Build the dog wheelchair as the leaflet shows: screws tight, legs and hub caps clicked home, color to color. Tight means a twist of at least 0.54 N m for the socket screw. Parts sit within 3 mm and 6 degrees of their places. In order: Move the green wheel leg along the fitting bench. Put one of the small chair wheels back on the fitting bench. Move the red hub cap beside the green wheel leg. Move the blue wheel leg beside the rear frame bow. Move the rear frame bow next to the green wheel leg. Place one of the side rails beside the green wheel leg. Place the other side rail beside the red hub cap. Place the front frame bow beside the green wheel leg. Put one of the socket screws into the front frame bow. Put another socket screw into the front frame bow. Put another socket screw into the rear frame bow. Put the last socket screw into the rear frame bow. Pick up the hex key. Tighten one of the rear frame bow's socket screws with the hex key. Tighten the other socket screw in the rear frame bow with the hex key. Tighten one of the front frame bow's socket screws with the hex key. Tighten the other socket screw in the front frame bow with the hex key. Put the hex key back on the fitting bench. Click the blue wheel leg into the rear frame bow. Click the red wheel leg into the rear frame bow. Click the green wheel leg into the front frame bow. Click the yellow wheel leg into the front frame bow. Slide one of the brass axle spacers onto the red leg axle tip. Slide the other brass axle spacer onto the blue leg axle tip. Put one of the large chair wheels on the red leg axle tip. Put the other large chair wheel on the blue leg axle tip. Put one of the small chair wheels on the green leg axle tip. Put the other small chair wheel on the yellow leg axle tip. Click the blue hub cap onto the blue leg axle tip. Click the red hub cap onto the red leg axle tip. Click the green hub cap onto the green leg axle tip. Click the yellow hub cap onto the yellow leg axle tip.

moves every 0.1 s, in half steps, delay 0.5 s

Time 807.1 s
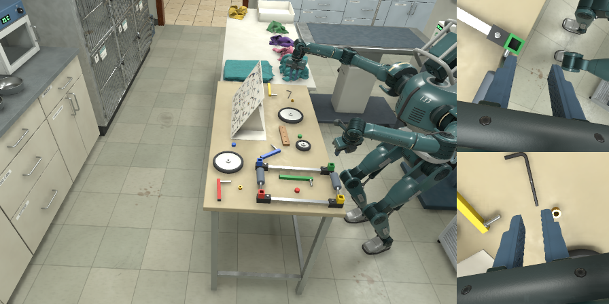C541 R609734698499600501593501464020e683693696 L634730515508594533598486515036e701677475

L472528483480556511500
L478520486484542507500
L485514490490528504500
L493506496494516503500
hold
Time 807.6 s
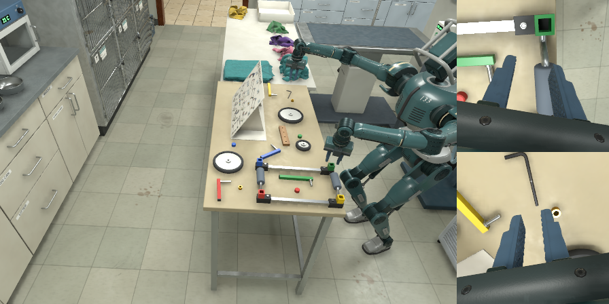C541 R609734698499600501593501464020e683692696 L625739509503600508588501452039e694679482

hold
hold
B501500499
B508499494
B521497484
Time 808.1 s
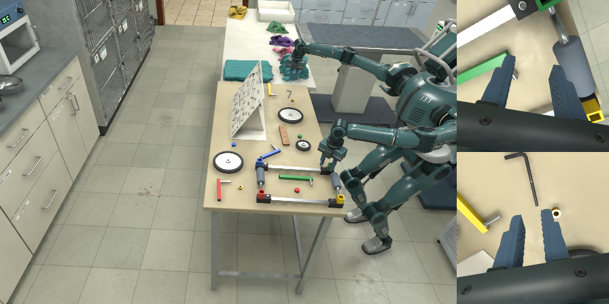C541 R609734698499600501593501464020e683692696 L621742507500600499574499432039e692680485

B535495473
B547493464
B555491457
B558489454
L499500501 B558489454
B554491457
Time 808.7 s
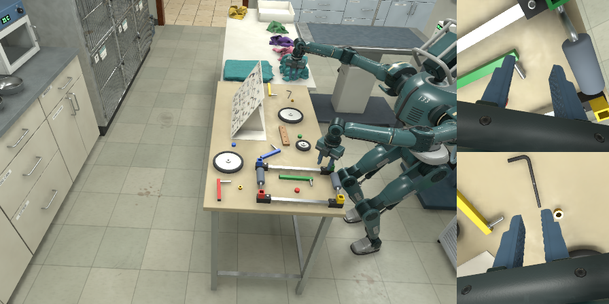C541 R608734702499600501592501461020e680692699 L613742511500600500572500430039e680680487

R500500500 B546493464
B535494472
B521496483
hold
hold
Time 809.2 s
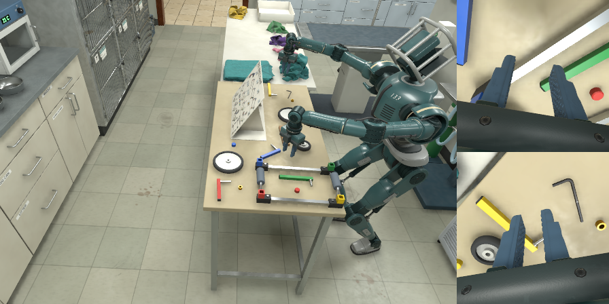C541 R598734724500600501584501446020e670692709 L573742534500600499559499420039e635680501

hold
hold
hold
hold
L503524497
